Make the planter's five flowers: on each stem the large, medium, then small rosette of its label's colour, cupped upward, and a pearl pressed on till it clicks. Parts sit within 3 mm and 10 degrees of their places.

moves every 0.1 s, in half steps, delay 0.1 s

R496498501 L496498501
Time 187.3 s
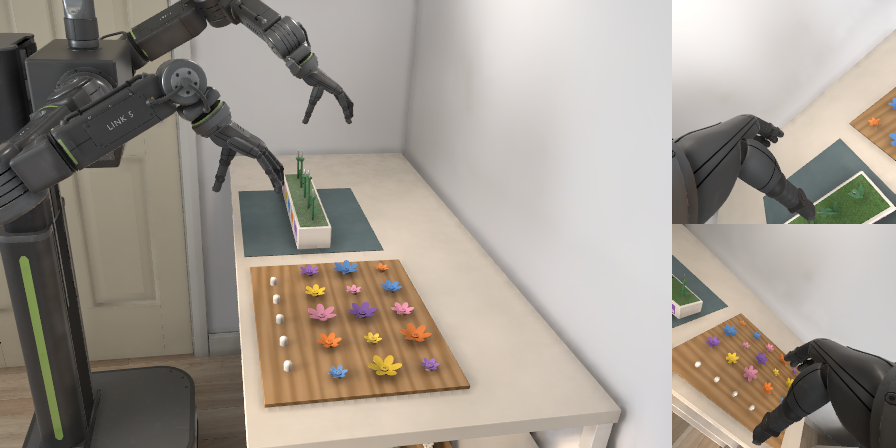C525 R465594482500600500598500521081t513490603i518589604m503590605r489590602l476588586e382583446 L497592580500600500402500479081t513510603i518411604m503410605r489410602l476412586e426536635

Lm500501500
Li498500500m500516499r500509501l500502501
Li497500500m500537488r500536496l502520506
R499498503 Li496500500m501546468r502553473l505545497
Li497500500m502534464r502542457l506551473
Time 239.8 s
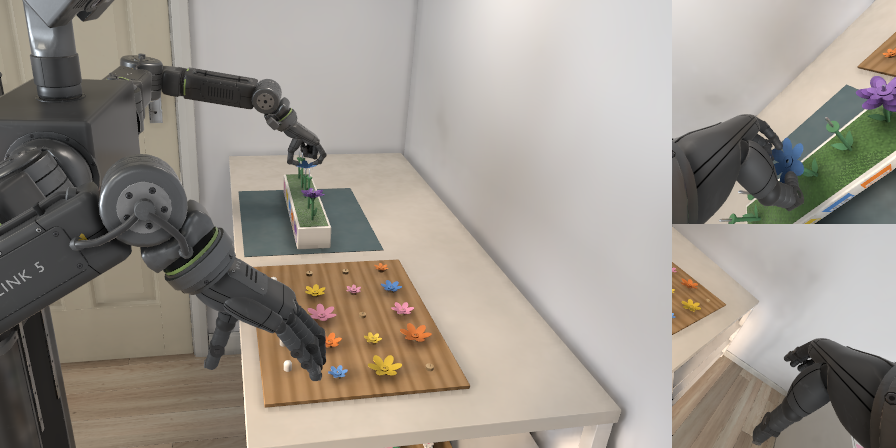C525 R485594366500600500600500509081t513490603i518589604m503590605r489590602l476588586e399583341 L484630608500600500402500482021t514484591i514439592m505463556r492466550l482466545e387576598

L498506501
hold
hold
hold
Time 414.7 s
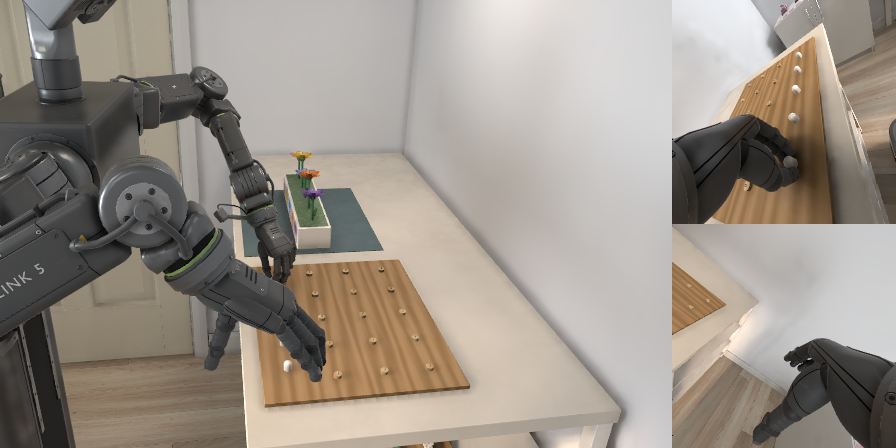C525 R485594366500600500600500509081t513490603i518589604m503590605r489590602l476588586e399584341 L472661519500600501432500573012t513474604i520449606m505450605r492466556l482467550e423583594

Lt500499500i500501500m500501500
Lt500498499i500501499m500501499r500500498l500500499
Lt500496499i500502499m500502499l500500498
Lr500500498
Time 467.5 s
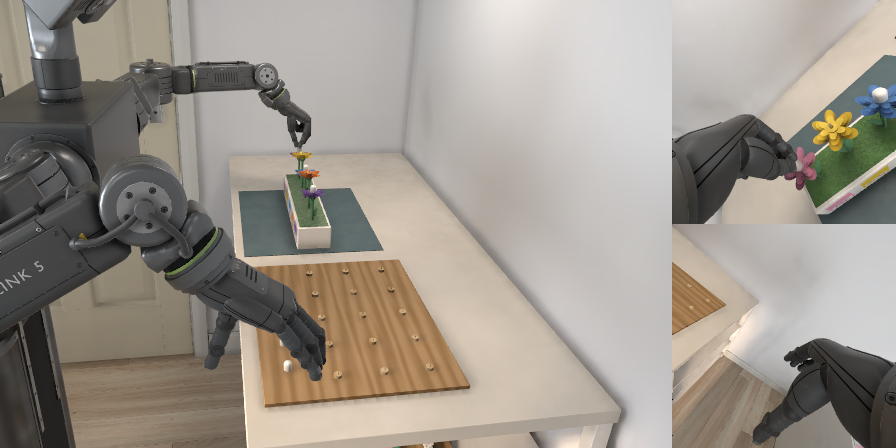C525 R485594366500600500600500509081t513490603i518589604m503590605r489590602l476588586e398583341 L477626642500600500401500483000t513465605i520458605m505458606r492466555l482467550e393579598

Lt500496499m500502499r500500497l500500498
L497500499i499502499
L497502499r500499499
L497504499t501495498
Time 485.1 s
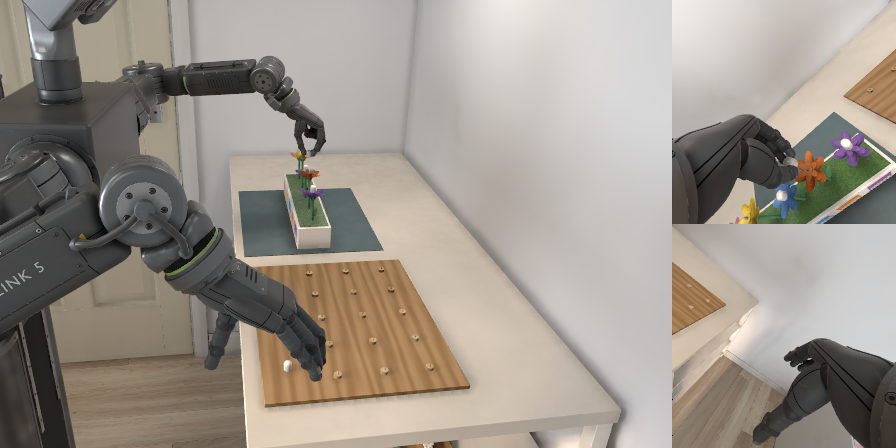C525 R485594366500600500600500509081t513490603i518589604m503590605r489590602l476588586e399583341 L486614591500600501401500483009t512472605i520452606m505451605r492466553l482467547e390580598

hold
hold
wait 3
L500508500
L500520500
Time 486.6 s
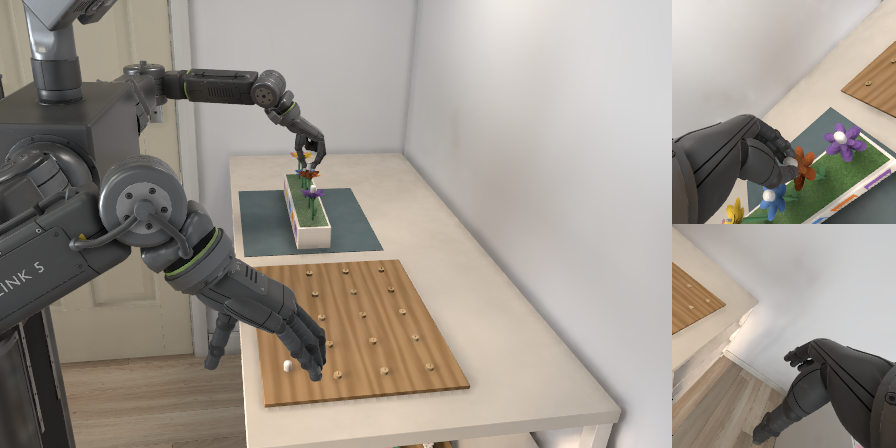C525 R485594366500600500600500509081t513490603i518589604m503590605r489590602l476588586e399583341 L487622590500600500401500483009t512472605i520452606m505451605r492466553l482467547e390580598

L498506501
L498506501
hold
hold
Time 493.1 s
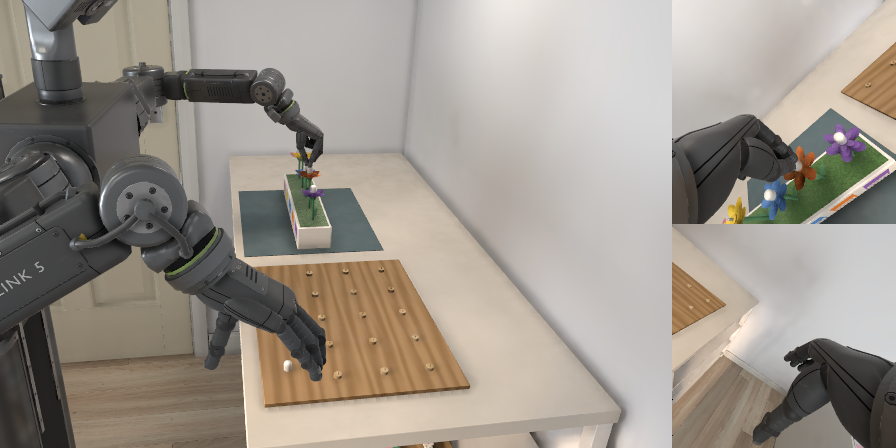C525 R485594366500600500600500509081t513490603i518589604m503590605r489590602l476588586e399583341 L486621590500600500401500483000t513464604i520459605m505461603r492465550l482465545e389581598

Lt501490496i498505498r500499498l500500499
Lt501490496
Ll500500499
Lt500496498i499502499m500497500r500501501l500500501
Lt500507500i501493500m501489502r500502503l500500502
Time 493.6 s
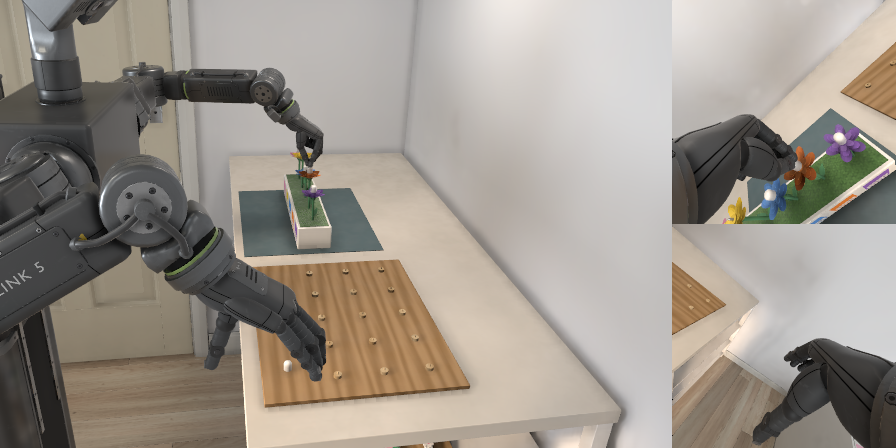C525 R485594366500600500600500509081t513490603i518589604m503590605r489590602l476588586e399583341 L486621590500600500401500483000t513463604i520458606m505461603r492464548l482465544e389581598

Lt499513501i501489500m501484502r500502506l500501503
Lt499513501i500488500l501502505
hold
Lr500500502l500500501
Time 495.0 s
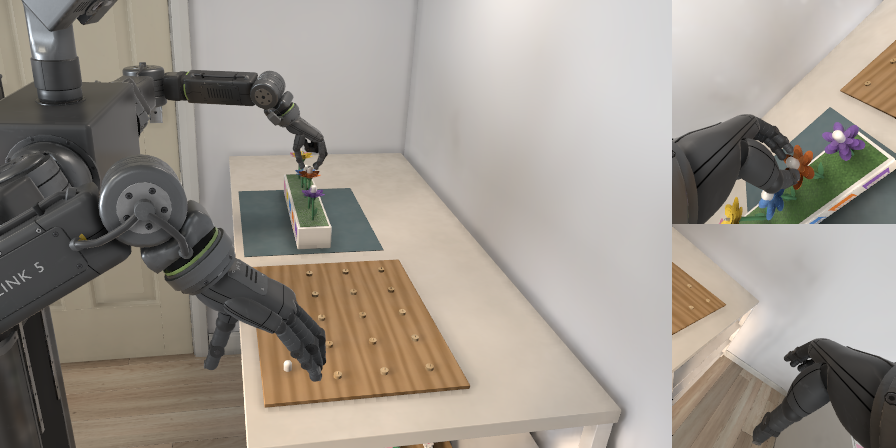C525 R485594366500600500600500509081t513490603i518589604m503590605r489590602l476588586e399583341 L486623590500600500401500483020t513477604i520444606m506445605r492467555l482467550e389581598

hold
hold
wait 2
Lt500495500i500506500m500505500
hold
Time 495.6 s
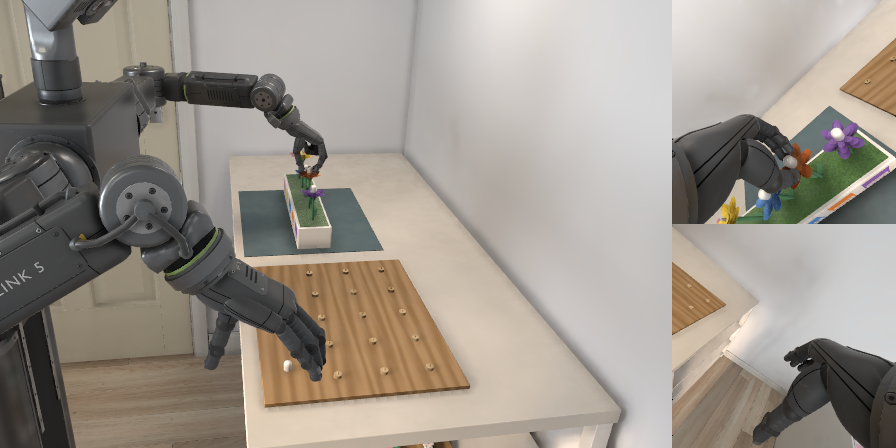C525 R485594366500600500600500509081t513490603i518589604m503590605r489590602l476588586e399583341 L486624590500600500401500483020t513477604i520444606m506445605r492467555l482467550e389581598

Li500507499m500505500
Lt500496500i500504500m499500500
Lt500496500i499501500
Lt500499499i499502499m500502499
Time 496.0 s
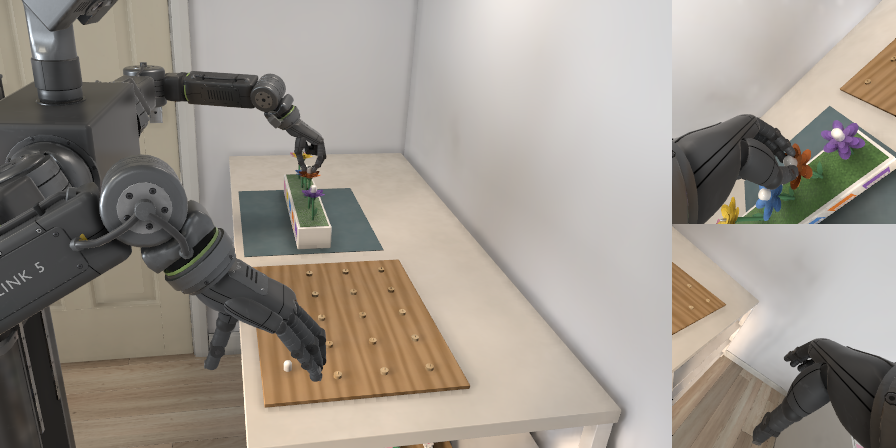C525 R485594366500600500600500509081t513490603i518589604m503590605r489590602l476588586e399583341 L487624590500600500401500483010t513472604i521450606m505449606r492467555l482467550e389581598

L497498499r500500499l500500499
L497496499
L497494499r500499498
L496492499m500501500l500500499
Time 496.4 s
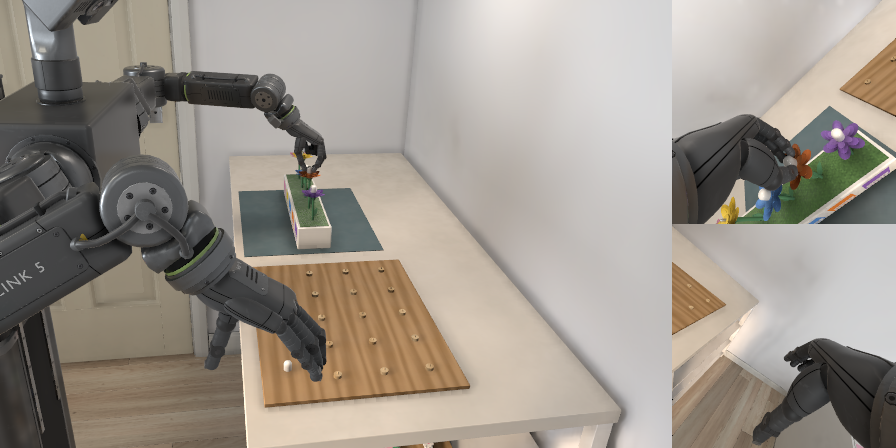C525 R485594366500600500600500509081t513490603i518589604m503590605r489590602l476588586e399583341 L487624590500600500401500483009t512472604i520450605m505449605r492466554l482467549e389581598

hold
hold
Lm500502499
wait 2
L497492499t500501500i500501499m500501499
L498484494t500504501i500498500m500498500r500500501l501500501
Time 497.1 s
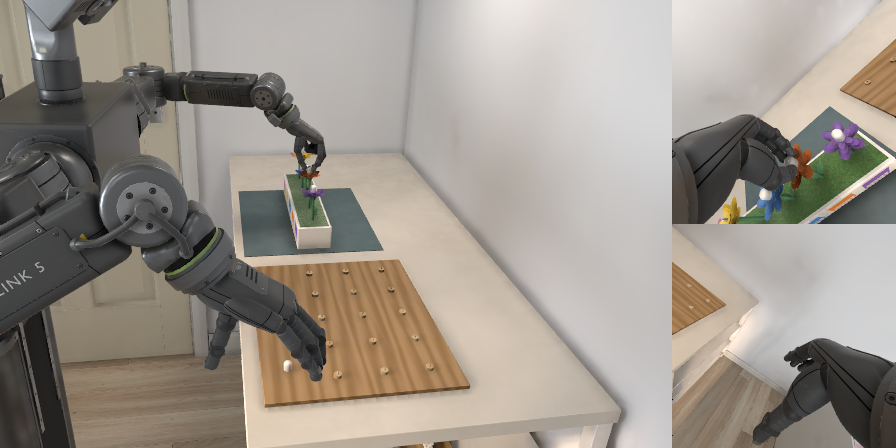C525 R485594366500600500600500509081t513490603i518589604m503590605r489590602l476588586e399583341 L486623590500600500401500483009t513471603i520450605m505449606r492466553l482467548e389581598

L498474482t500507501i500494500m500495500r500500502
L497468467t500507501i500493500m500494500l500500501
L499468441l500500501
L499476416t500502500r500501501
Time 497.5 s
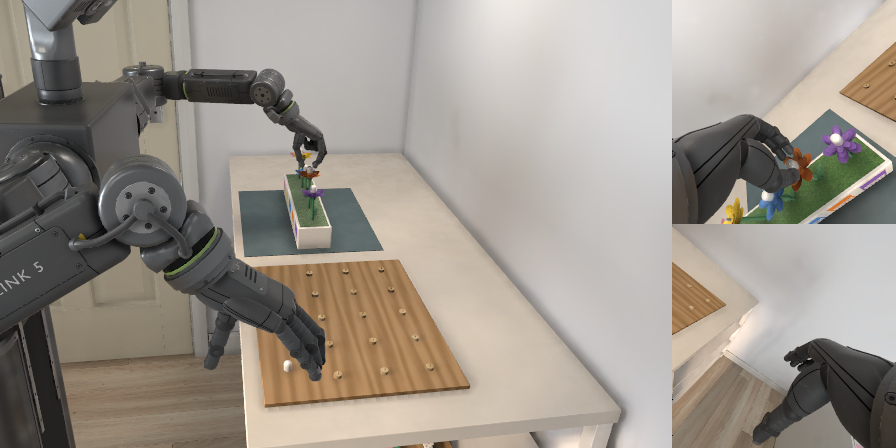C525 R485594366500600500600500509081t513490603i518589604m503590605r489590602l476588586e399583341 L486620588500600500402500483020t512477604i520445605m506444605r492466555l482467549e390581598

L498490389
L497504372500502500500
L496518362
L497526360
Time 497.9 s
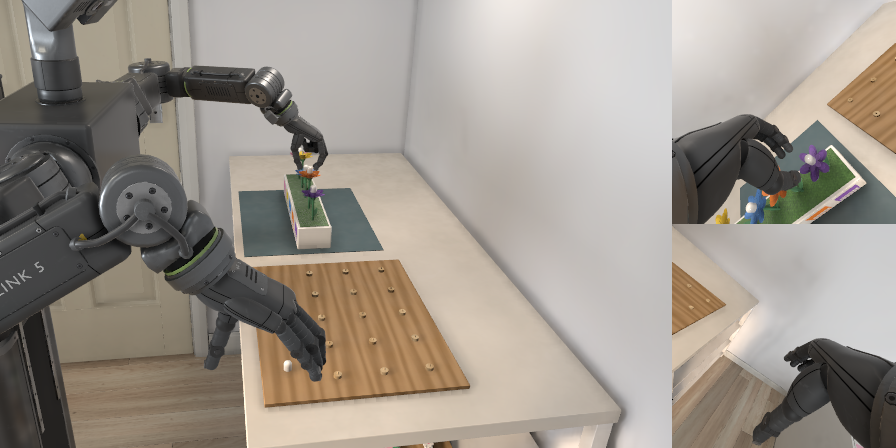C525 R485594366500600500600500509081t513490603i518589604m503590605r489590602l476588586e399583341 L486618573500600501401500483024t512479604i520443605m506442605r492467556l482467550e394578598

Re502500499 L496532358498504501500e589458495
L497534360
L497534360
L495536360500502500500
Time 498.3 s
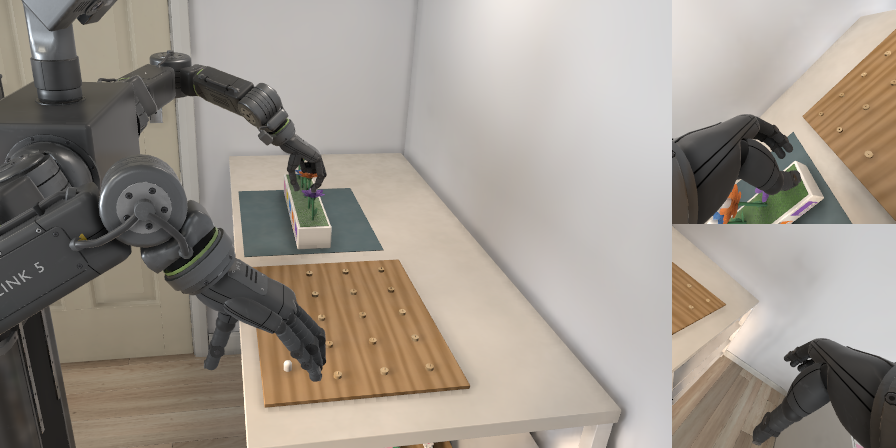C525 R485594366500600500600500509081t513490603i518589604m503590605r489590602l476588586e399583341 L486622550500600501401500484024t512479604i520443605m506442605r492467556l482467550e407573598

L496536358500504500500
L496536358e657470432
L496536358497504499500e655476416
L496536358e655468395
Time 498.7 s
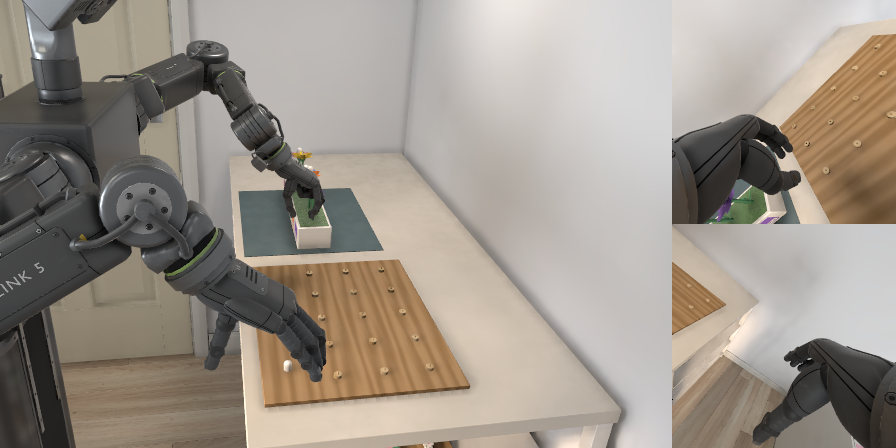C525 R485594366500600500600500509081t513490603i518589604m503590605r489590602l476588586e399583341 L486628528499600502401500486024t512479604i520443605m506442605r492467556l482467550e430566591

L496536358e649456367
L496536358497504499500e637444344
L497536360e620440324
L495536360e598442310
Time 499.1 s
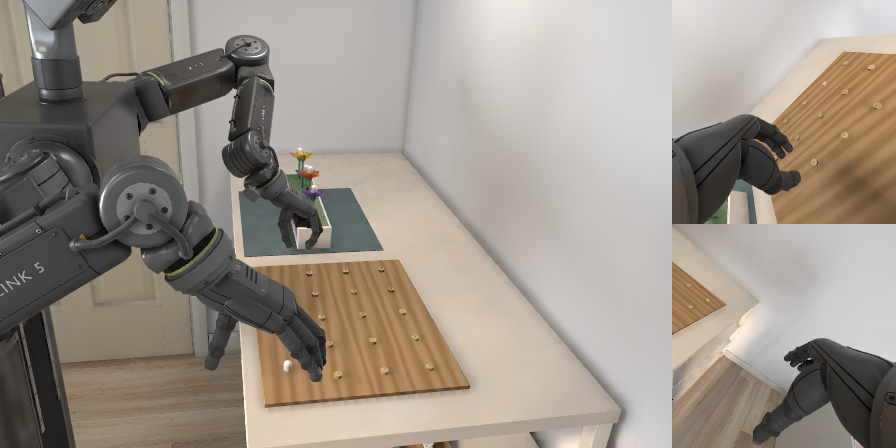C525 R485594366500600500600500509081t513490603i518589604m503590605r489590602l476588586e399583341 L486634505500600501401500487024t512479604i520443605m506442605r492467556l482467550e455560571

L496534362500502500500e576452306
L496534362500504500500e557480318
L496536362e543512340
L496536364e532536358
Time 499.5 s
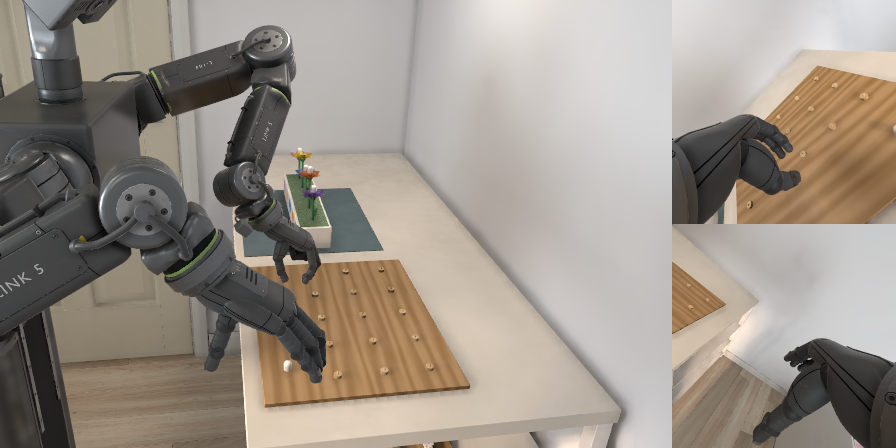C525 R485594366500600500600500509081t513490603i518589604m503590605r489590602l476588586e398583341 L485640483500600501401500489024t512479604i520443605m506442605r492467556l482467550e469552541

L494538371e527560385
L496536381e522592410
L496536400e517600439
L497532423e511584456
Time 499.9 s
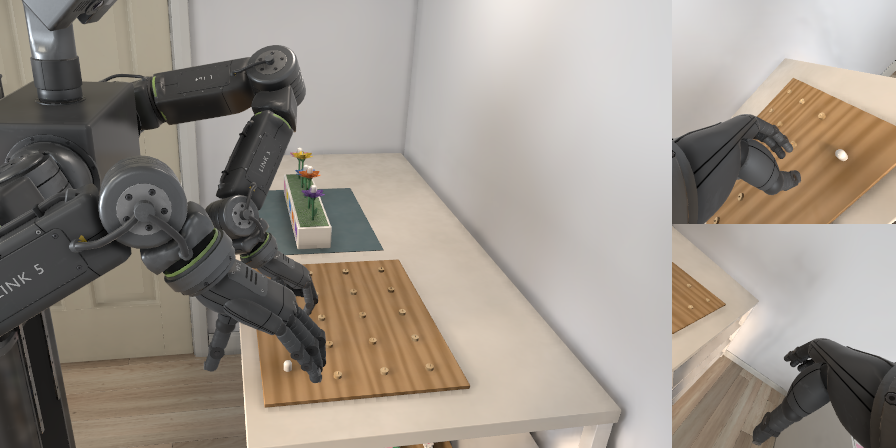C525 R485594366500600500600500509081t513490603i518589604m503590605r489590602l476588586e399583341 L485646461500600501401500490024t512479604i520443605m506442605r492467556l482467550e473560520

L498526450e504558469
L497518472
L497510486
hold
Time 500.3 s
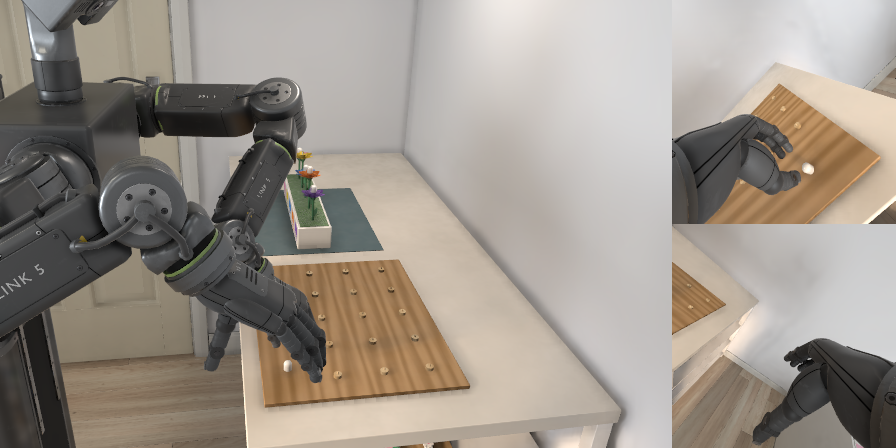C525 R485594366500600500600500509081t513490603i518589604m503590605r489590602l476588586e399584341 L485651451500600501401500490024t512479604i520443605m506442605r492467556l482467550e475571514

hold
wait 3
L497498503
L497498505
hold
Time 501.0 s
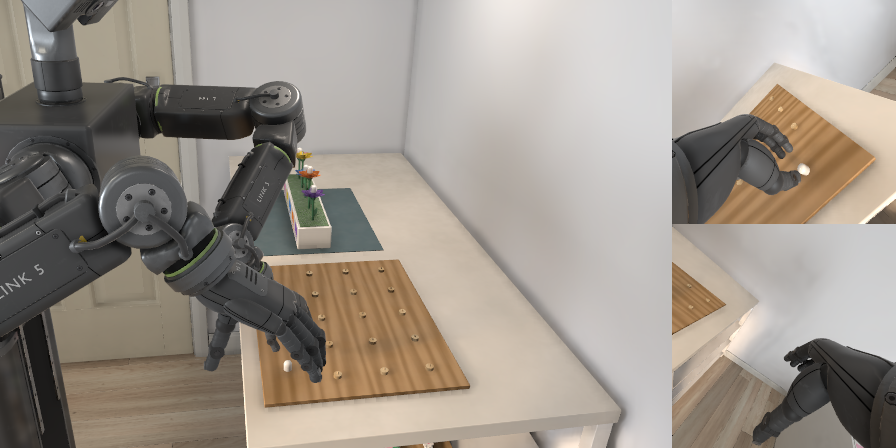C525 R485594366500600500600500509081t513490603i518589604m503590605r489590602l476588586e399584341 L485652450500600500401500490024t512479604i520443605m506442605r492467556l482467550e475572513

hold
hold
hold
L498512501m500501500
L496526501
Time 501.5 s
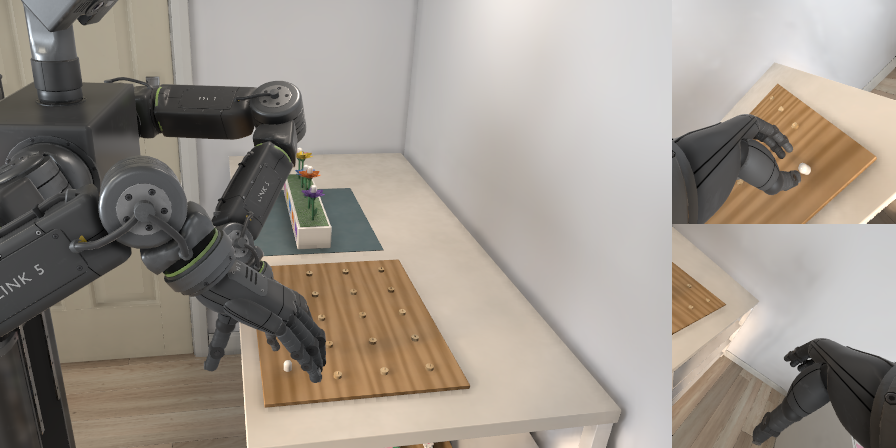C525 R485594366500600500600500509081t513490603i518589604m503590605r489590602l476588586e399584341 L485652450500600500401500490024t512479604i520443605m506442605r492467556l482467550e475572513

Re500502500 L496540501e501536497
L496544501e501544502
L497538503
L497528503
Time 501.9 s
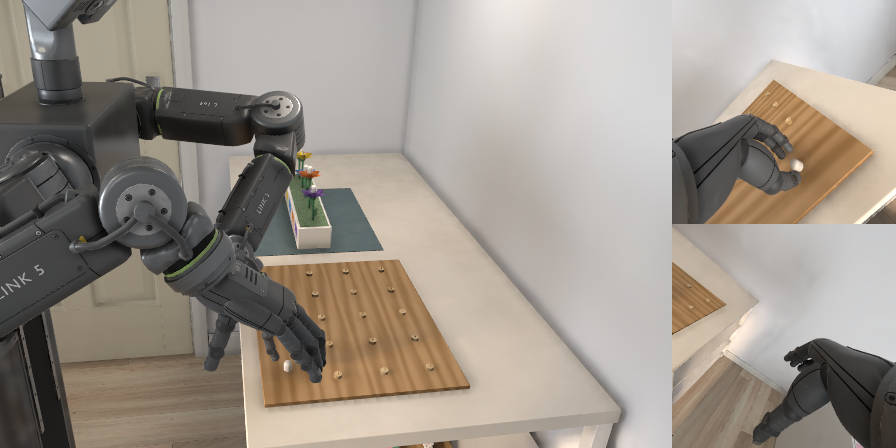C525 R485594366500600500600500509081t513490603i518589604m503590605r489590602l476588586e399584341 L484658450500600501401500490023t512479604i520443605m505443605r492467556l482467550e475576513

L497516503
L498508501
hold
hold
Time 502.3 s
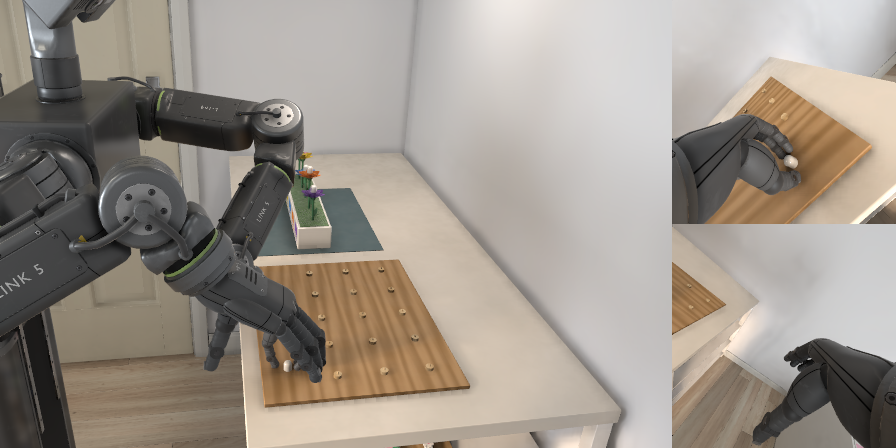C525 R485594366500600500600500509081t513490603i518589604m503590605r489590602l476588586e399583341 L484661450500600500401500490023t512479604i520443605m505443605r492467556l482467550e475580513

hold
Lt500497500i500502500m500503500
Lt500495500i500504500m500505500
Lt500495500i500504500m500505500
L498498501t500496500i500504500m500505500
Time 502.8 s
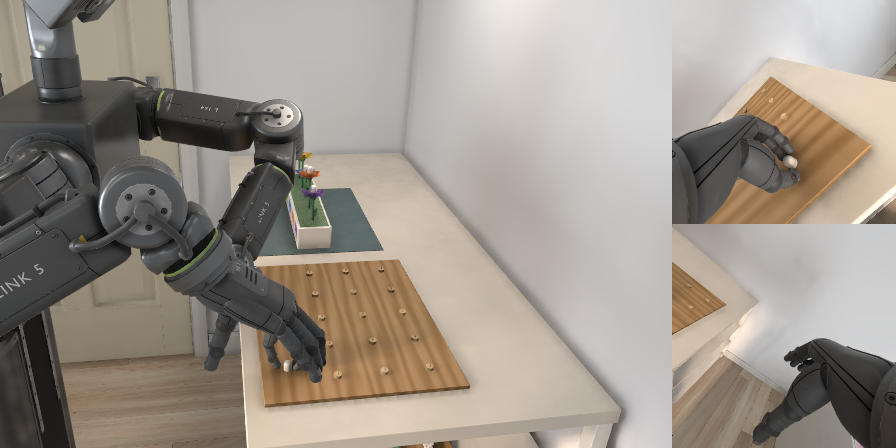C525 R485594366500600500600500509081t513490603i518589604m503590605r489590602l476588586e399583341 L484661450500600500401500490017t513476604i520445605m505447605r492467556l482467550e475580513

Lt500496500i500504500m500505500
Lt500496500i500504500m500504500
Lt500496500i500504500
Lt500498499i499500500m500502499r500500499l500500499
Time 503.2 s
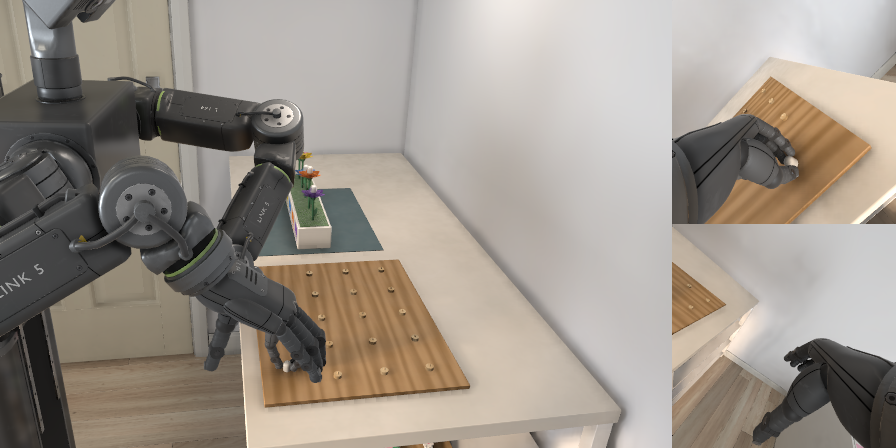C525 R485594366500600500600500509081t513490603i518589604m503590605r489590602l476588586e399583341 L484661450500600500401500490009t513472605i520450605m506451606r492467556l482467550e475580513

Lt500498499r500500498
Ll500499498
L499498503r500499498
L499494503
L497486505
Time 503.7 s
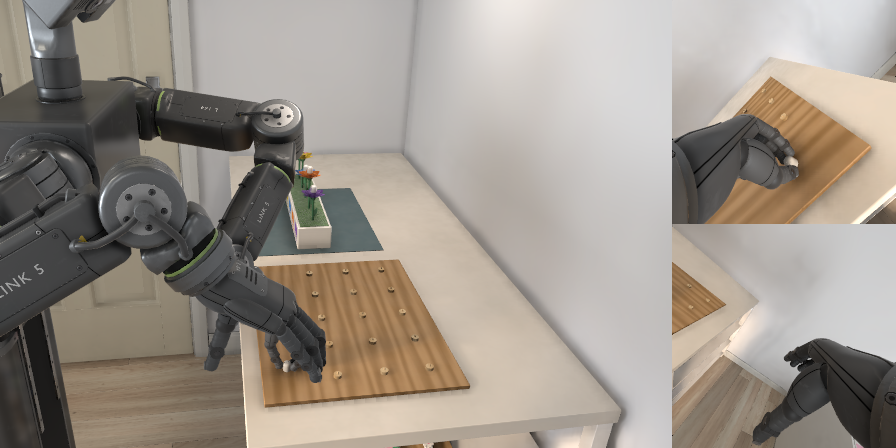C525 R485594366500600500600500509081t513490603i518589604m503590605r489590602l476588586e399583341 L484661450500600500401500490009t513472604i520449605m506451606r492466554l482467548e475580513

L498474513e504474511
Re500498500 L496460527e500460525
L496450550e502442544
Re498494501 L496442575e497414554
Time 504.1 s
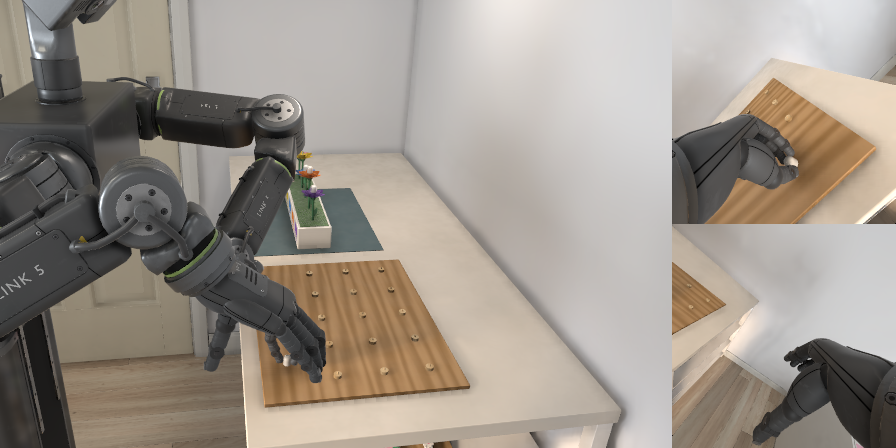C525 R485594366500600500600500509081t513490603i518589604m503590605r489590602l476588586e399584341 L484658452500600500400500490009t513472604i519449605m506451606r492466553l482466548e475577514

L496444601e490390563
L494444620e481392582
L493450635e473410606
L493454642e464430624
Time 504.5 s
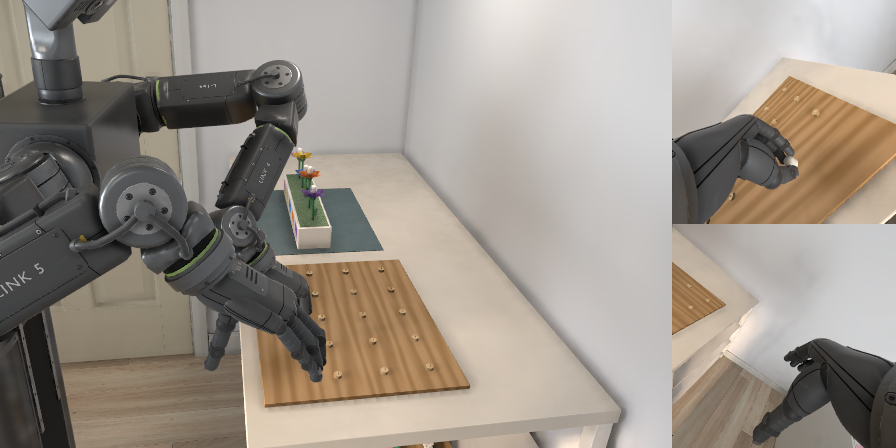C525 R485594366500600500600500509081t513490603i518589604m503590605r489590602l476588586e399583341 L484649465500600500400500490009t513472604i519449605m506451606r492466553l482466548e474562524

L494458644501498502500e453442636
L492458644
L492458644501496502500
L492458646
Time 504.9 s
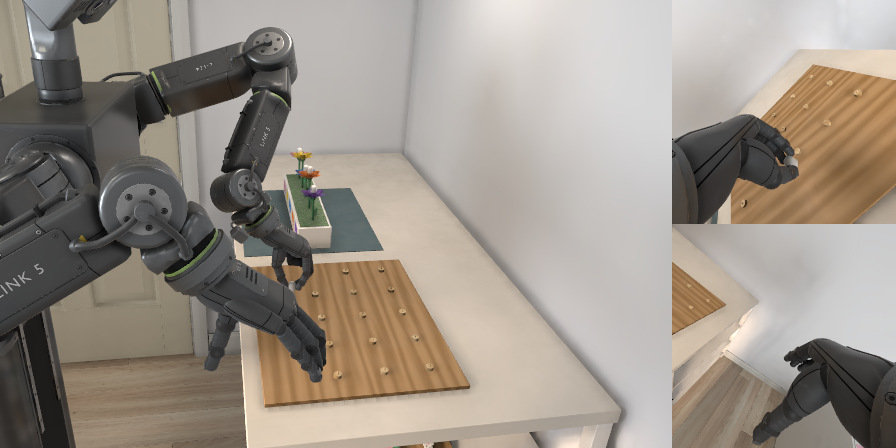C525 R485594366500600500600500509081t513490603i518589604m503590605r489590602l476588586e399583341 L484642487500600500401500490009t513472604i519449605m506451606r492466553l482466548e467552545

L492458644502496499500e390490655
L492460644e368520665
L494460644e346554664
L494460644500498500500e324580654
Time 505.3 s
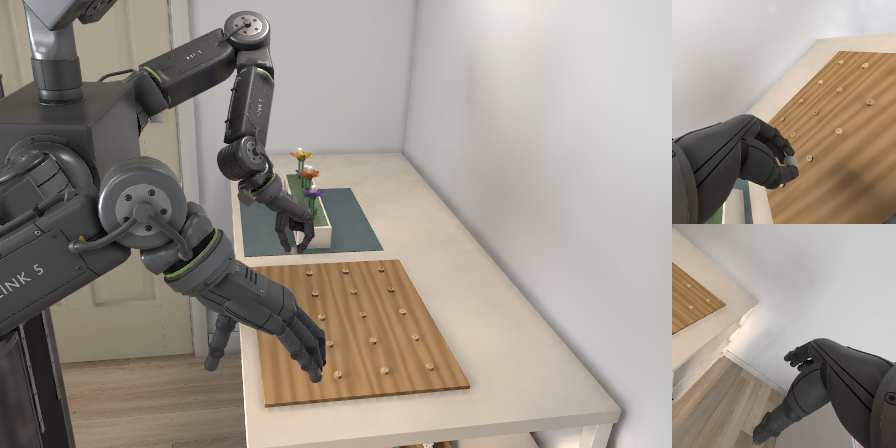C525 R485594366500600500600500509081t513490603i518589604m503590605r489590602l476588586e398583341 L483635510500600500401500488009t513472604i519449605m506451606r492466553l482466548e451549571

L491460642e313596629
L491460642500498500500e313606597
L492460644502496499500e324604566
L492460646
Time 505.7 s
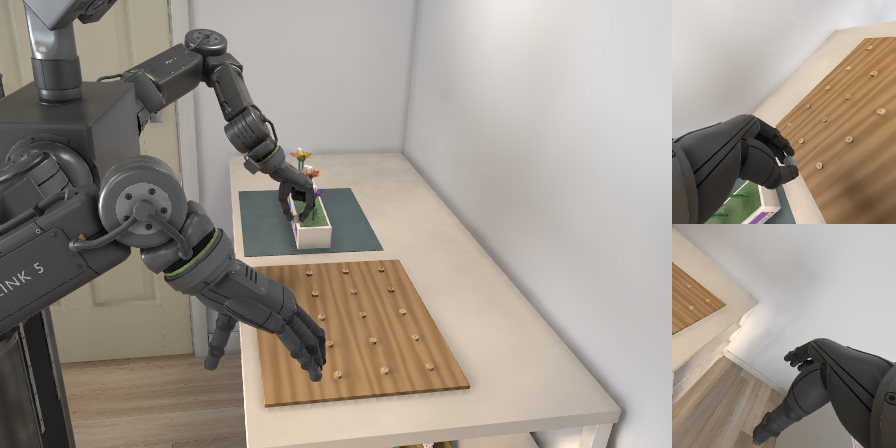C525 R485594366500600500600500509081t513490603i518589604m503590605r489590602l476588586e398583341 L483628533500600499401500487009t513472604i519449605m506451606r492466553l482466548e423563593

L492460646
L492460644502498499500
L494462644
L492464644502498499500
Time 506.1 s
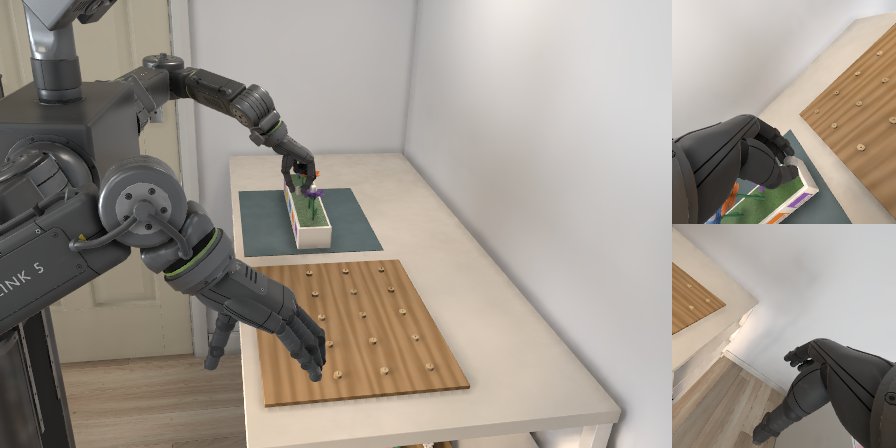C525 R485594366500600500600500509081t513490603i518589604m503590605r489590602l476588586e399583341 L482622556500600499401500486009t513472604i519449605m506451606r492466553l482466548e398577599

L494466644
L492470644502498499500
L492474644e472522493
L492478646503496501500e482514496
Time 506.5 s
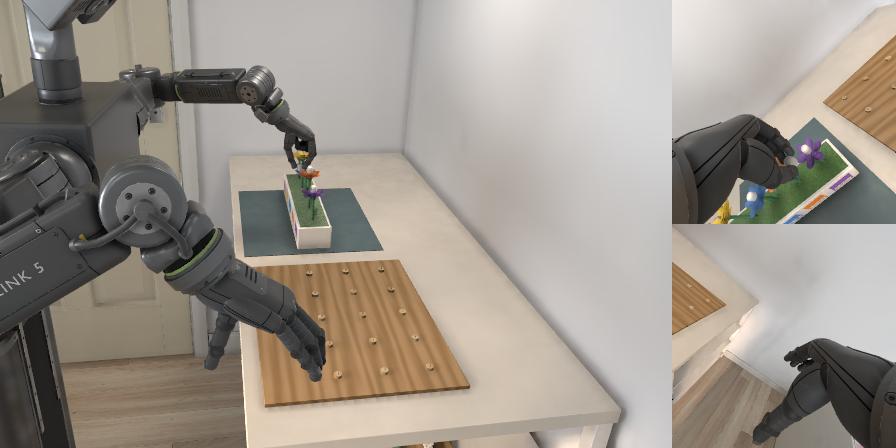C525 R485594366500600500600500509081t513490603i518589604m503590605r489590602l476588586e399583341 L481617579500600500401500485009t513472604i519449605m506451606r492466553l482466548e387583597

L494480645e493508498
L494484644e504500501
L496488637502498499500e511496502
L494492627
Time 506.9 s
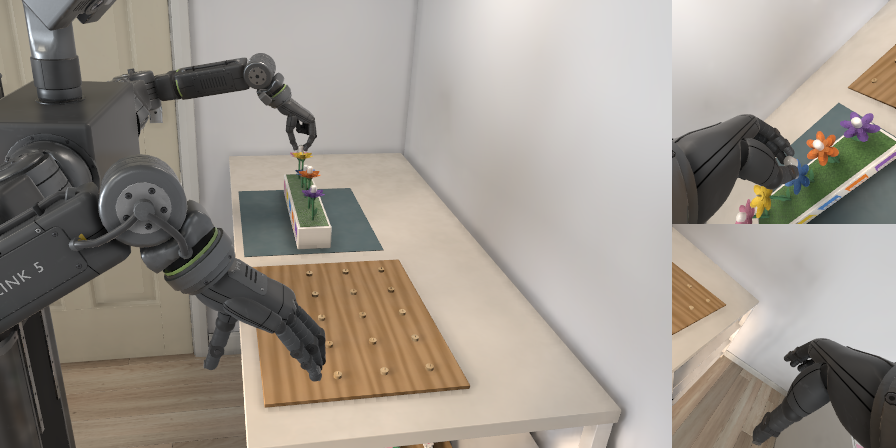C525 R485594366500600500600500509081t513490603i518589604m503590605r489590602l476588586e399583341 L481613602500600500401499483009t513472604i519449605m506451606r492466553l482466548e385585597

L496500607
L495504586
L498506558
L499506534
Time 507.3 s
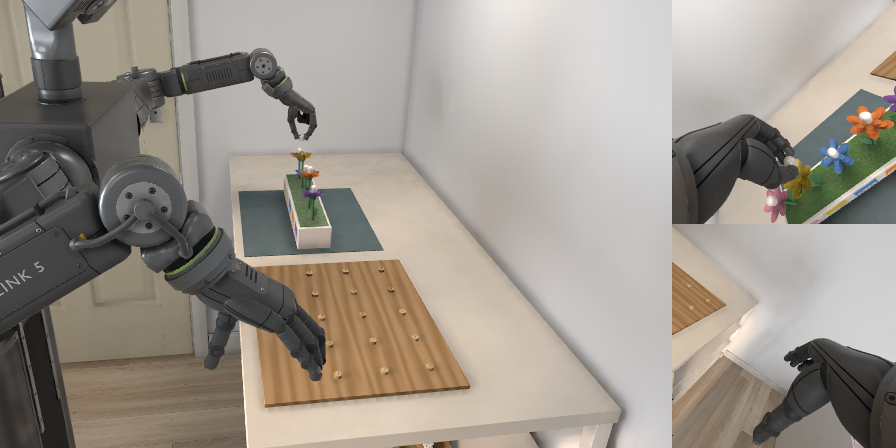C525 R485594366500600500600500509081t513490603i518589604m503590605r489590602l476588586e399583341 L480613620500600499401500483009t513472604i519449605m506451606r492466553l482466548e387583597

L499504515
hold
hold
hold
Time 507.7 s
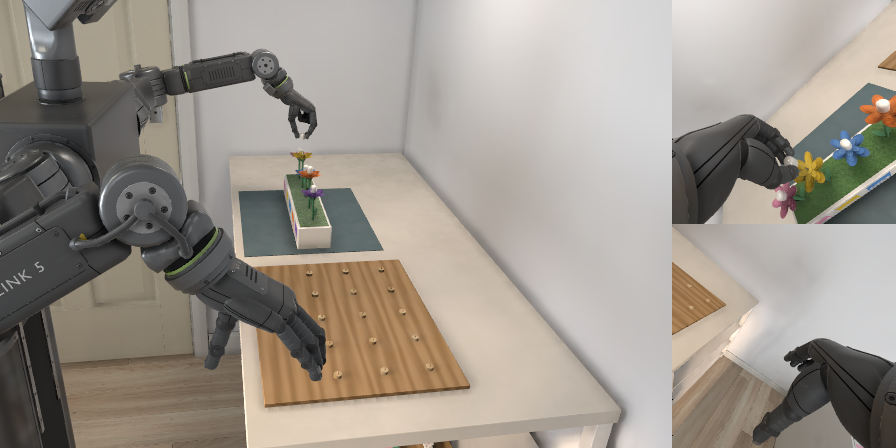C525 R485594366500600500600500509081t513490603i518589604m503590605r489590602l476588586e399583341 L480614625500600500402500483009t513472604i519449605m506451606r492466553l482466548e388582598

hold
hold
hold
L499498496
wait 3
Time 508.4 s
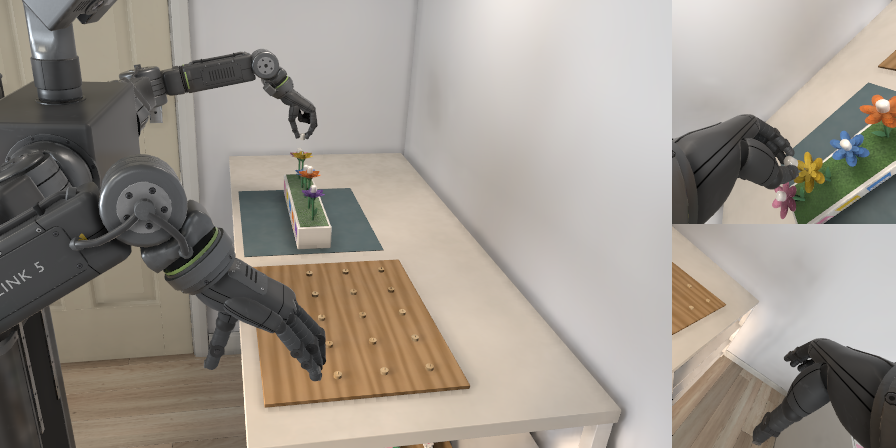C525 R485594366500600500600500509081t513490603i518589604m503590605r489590602l476588586e399583341 L480614625500600500402500483009t513472604i519449605m506451606r492466553l482466548e388582598

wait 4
L498510501
L498520501
L501532502
L500534500
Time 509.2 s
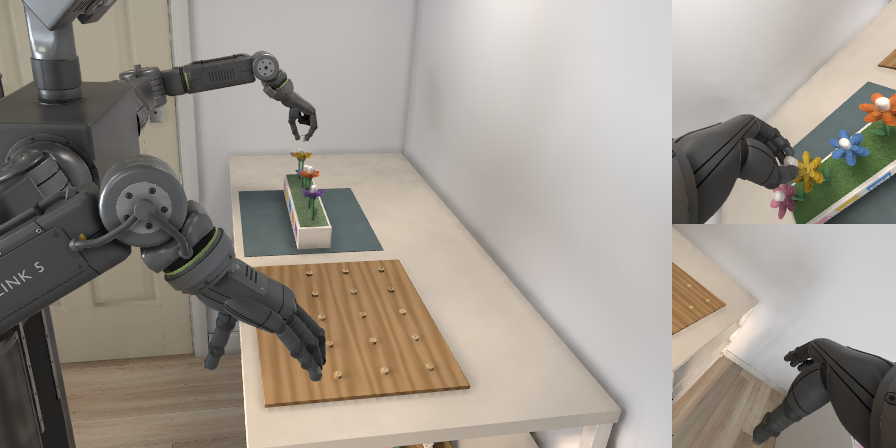C525 R485594366500600500600500509081t513490603i518589604m503590605r489590602l476588586e399583341 L480616625500600500402500483009t513472604i519449605m506451606r492466553l482466548e388582598

L500532500
L497524499
L497516499
L497510499
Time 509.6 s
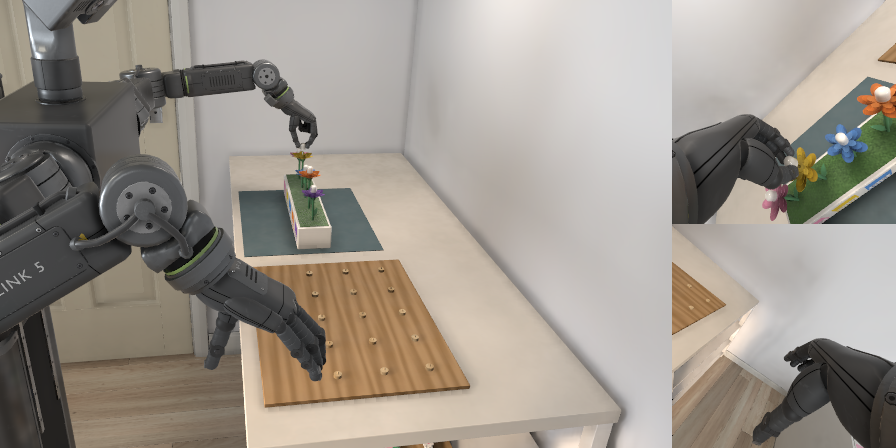C525 R485594366500600500600500509081t513490603i518589604m503590605r489590602l476588586e399583341 L481621625500600500402500483009t513472604i519449605m506451606r492466553l482466548e388583598

L497508499
L498506501
L498506501
L498504501
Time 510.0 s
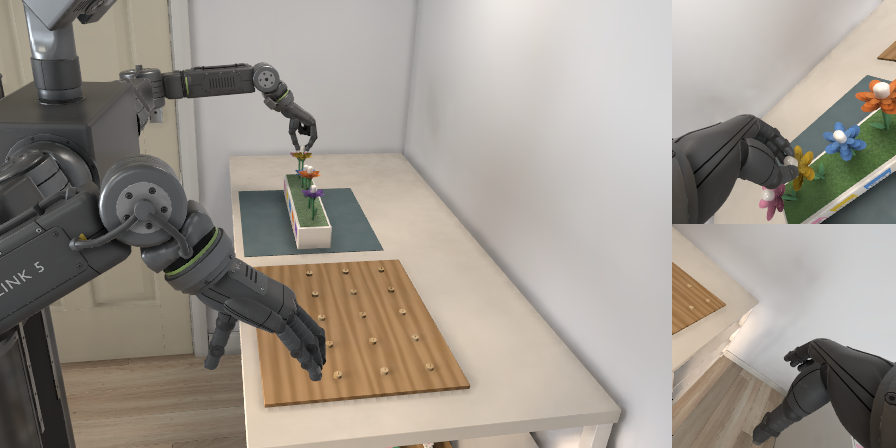C525 R485594366500600500600500509081t513490603i518589604m503590605r489590602l476588586e399583341 L481622625500600500402500483009t513472604i519449605m506451606r492466553l482466548e388583598

hold
L497502499
L497500499
hold
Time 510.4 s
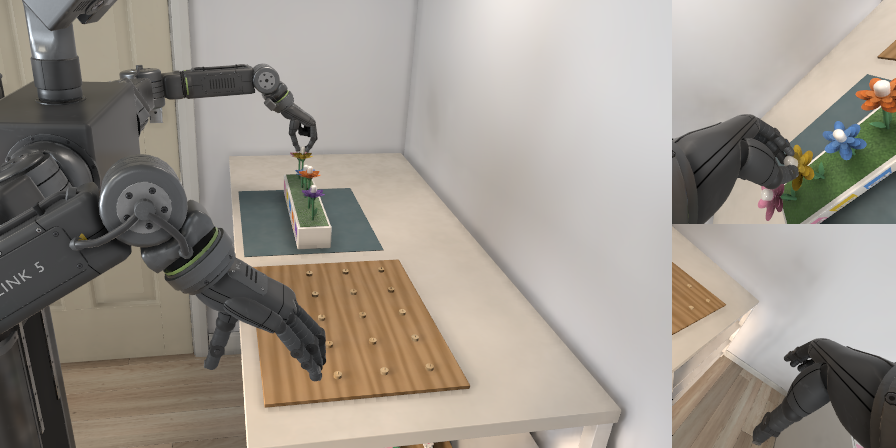C525 R485594366500600500600500509081t513490603i518589604m503590605r489590602l476588586e399583341 L481623625500600500402500483009t513472604i519449605m506451606r492466553l482466548e388583598

hold
Lm500501499
Lt500499500m500501500
Lt500501500i500499500m500499500
Lt500502500i500498500m500499500
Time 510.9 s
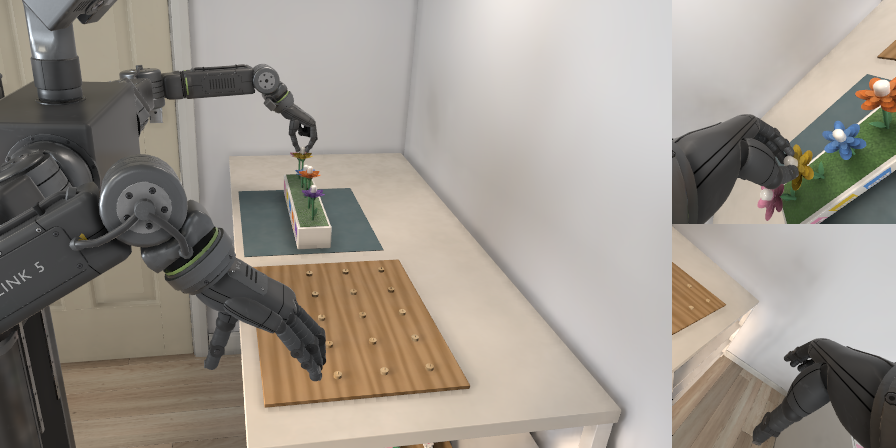C525 R485594366500600500600500509081t513490603i518589604m503590605r489590602l476588586e399583341 L481623625500600500402500483010t513472605i519449605m506451606r492466553l482466548e388583598

Lt500502500i500498500m500498500
Lt500503500i500497500m500497500
Lt500503500i500497500m500496500
Lm500495500r500500501l500500501
